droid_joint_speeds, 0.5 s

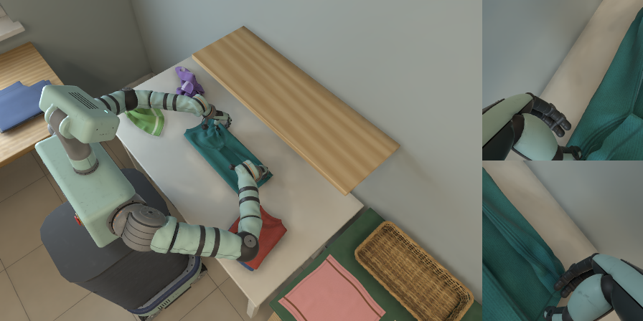R joints 53 54 -57 99 60 -74 77, 548 -207 37, -6 -1 -100, 100 7 -6, 22, tips 13 22 104, 18 56 105, 4 57 105. L joints 58 34 -52 82 59 -72 57, 599 94 47, -1 0 -100, -95 33 1, 23, tips 13 -22 104, 18 -57 105, 4 -57 105. Torso joints 238. Base. Camera 66 -651 1276, 34 39 -86, 76 -65 0

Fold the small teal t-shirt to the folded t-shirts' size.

[0.02, 0.13, 0.06, 0.20, 0.03, 0.06, -0.13, 0.72, 0.000, 0.000, 0.000, 0.000, 0.000, 0.000, 0.000, 0.000, 0.000, -0.04, 0.19, 0.07, 0.24, 0.05, 0.10, -0.17, 0.72, 0.000, 0.000, 0.000, 0.000, 0.000, 0.000, 0.000, 0.000, 0.000, 0.000, 0.000, 0.000, 0.000]
